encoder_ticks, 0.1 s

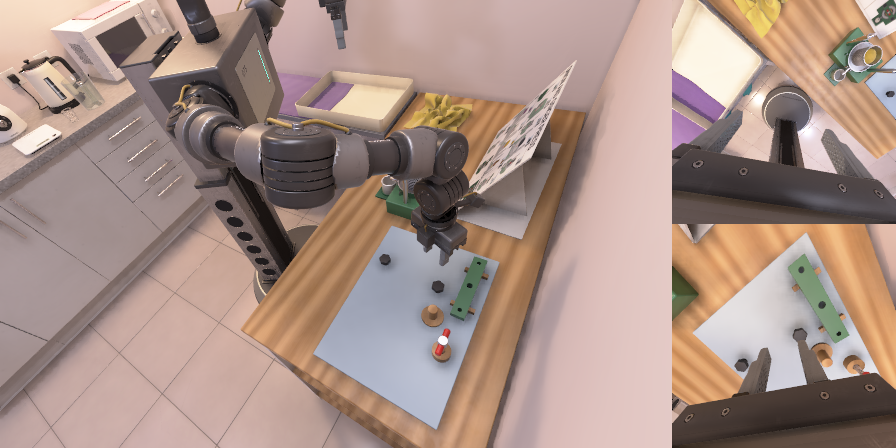R joints 107 44 -126 86 -66 14 92, 560 -418 120, 0 0 -100, 63 -78 0, 39. L joints 134 21 -86 121 -84 45 -166, 367 121 413, 0 0 -100, 0 -100 0, 110. Torso joints 715. Camera 484 -844 766, -19 63 -76, 98 7 -19
3264,2546,611,3023,1292,2207,3098,39,3567,2289,1072,3428,1094,2559,161,110,715

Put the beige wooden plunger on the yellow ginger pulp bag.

3240,2603,620,2968,1280,2200,2993,39,3567,2288,1071,3426,1093,2559,160,110,714
